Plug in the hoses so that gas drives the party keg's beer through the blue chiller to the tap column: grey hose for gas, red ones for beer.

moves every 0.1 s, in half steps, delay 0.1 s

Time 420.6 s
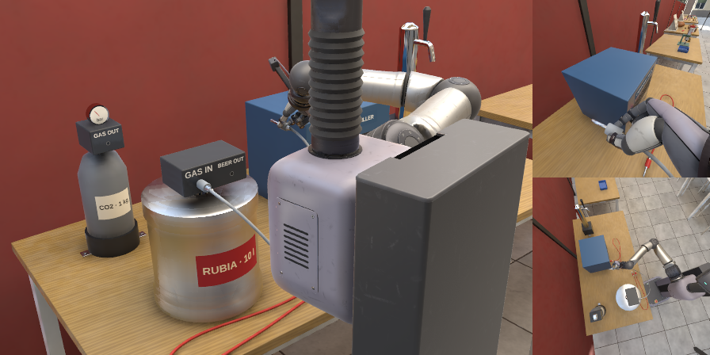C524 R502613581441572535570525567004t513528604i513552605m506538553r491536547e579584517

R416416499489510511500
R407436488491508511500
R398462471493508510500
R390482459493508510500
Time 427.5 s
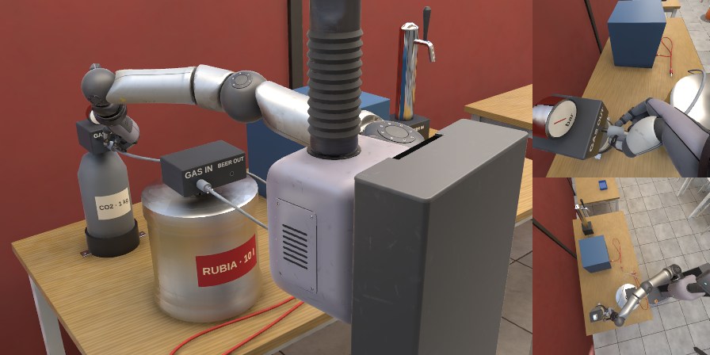C524 R409615557441567545581549533005t509528603i513554605m506537557r491534551e485576503

R519506477496464500500t502496501
R522506475496464500500t500499500m499500502
R515502481498474500500i500499500
R507500488498486500500
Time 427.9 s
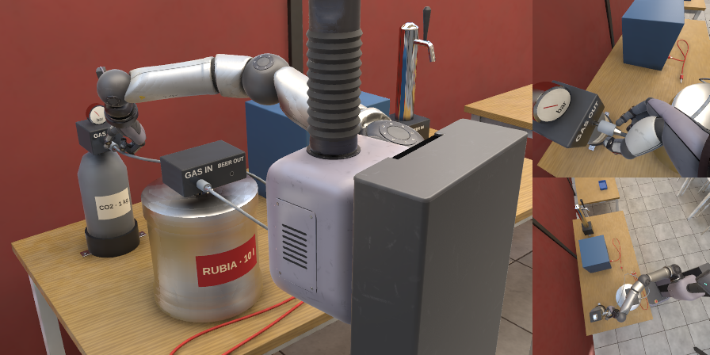C524 R411616554433568530572550547014t513521604i513558605m505536562r491534556e494570511

hold
hold
hold
Rt500503500i500497500
R502496498t500504500i500496500
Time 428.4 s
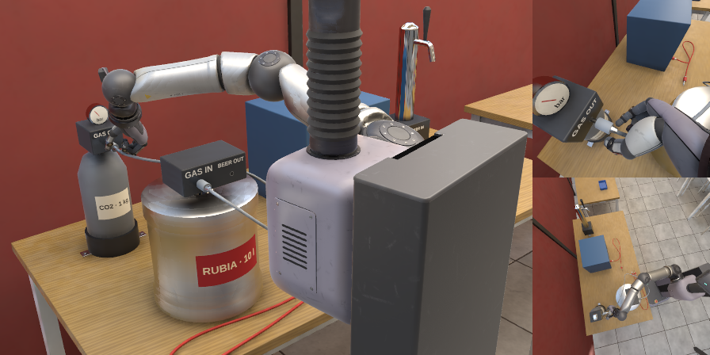C524 R412616553432568527571550550013t513522604i513557605m505536563r491534556e497569513

R500494498i500496500
Rt500504500i500495500
Ri500495500
Rt499503500i500495500
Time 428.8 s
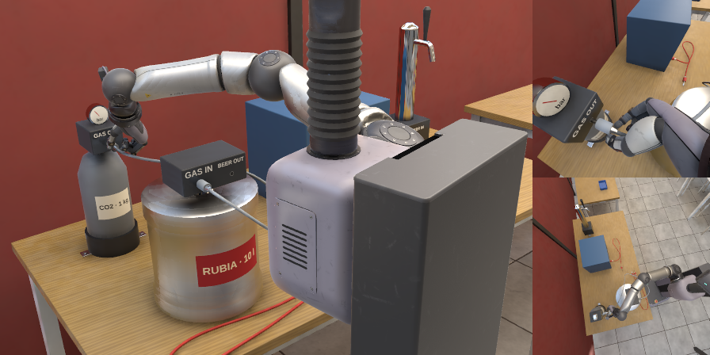C524 R412616553432568527571550550005t513526604i513552605m505536563r491534556e497569513

Rt500503500i501495500
R498496500t500504500i500500499
R494494502t500504500i500501499
R490494503t500504500
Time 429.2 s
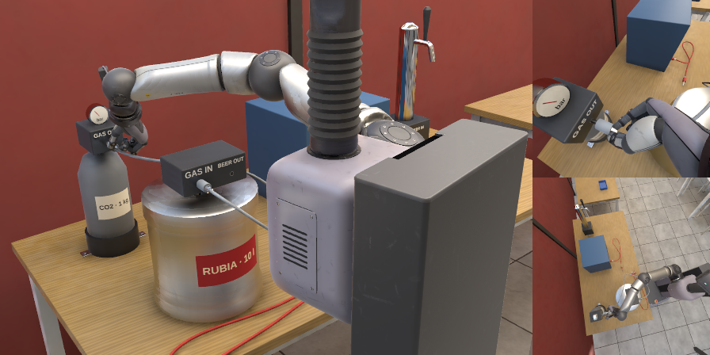C524 R412616553432568527571550550001t513530604i513550605m505536563r491534556e497569513

R488494505t500504500
R486494507t502511496i502487496m500500498r500500499
R483494511t504521489i505475489m500500497r500500497
R481494513t503516492i504479492
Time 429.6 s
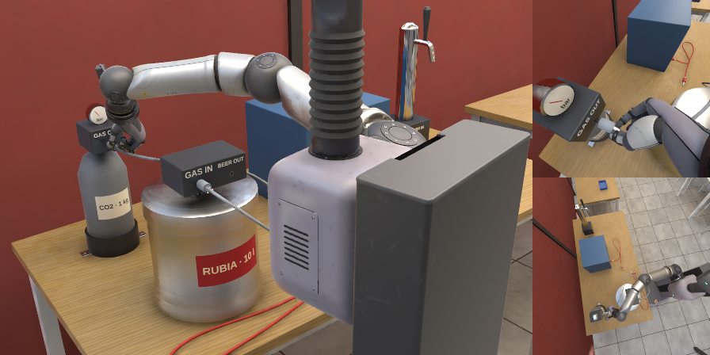C524 R411615553433569527571550549000t512535604i513553605m505537562r491534555e495570512

R481494517t503516492i504478491m500500497
R479496521i504477491r500500498
R478498527500502500500t503516492i504475489m500500497r500500498
R478500529496506498500t504517492i505474489r500500498
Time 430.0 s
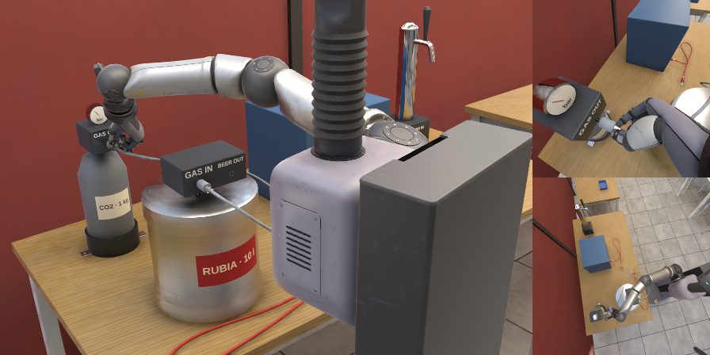C524 R410614553433570527572550548000t512537602i513554605m505537559r491534552e493572510

R476502533494506498500t504518491i505473488m500500497r500501498
Rt504519491i505472488
R492508507500500500500t505519490i506471487
R498506498502498500500t505520489i506470486m500500499r500501499
